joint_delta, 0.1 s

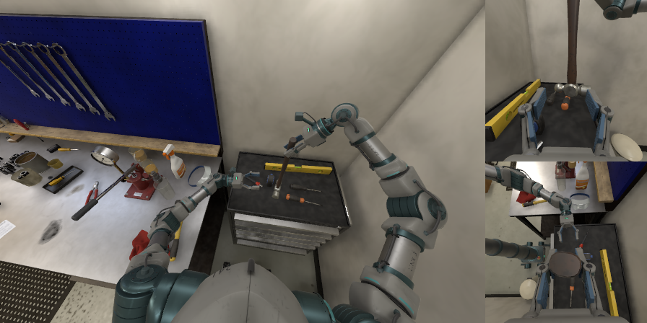R joints 98 38 -72 83 -60 86 -39, 527 -103 478, -2 62 -79, 100 1 -2, 31. L joints 40 27 -51 74 -34 54 -101, 533 0 218, 7 -99 11, -100 -7 -3, 69. Torso joints 564. Base. Head 8 50. Camera 65 10 942, 63 9 -77, 15 -99 0

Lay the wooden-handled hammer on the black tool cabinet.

R491476502475503505465491 L475483525493528515478500 B500500500
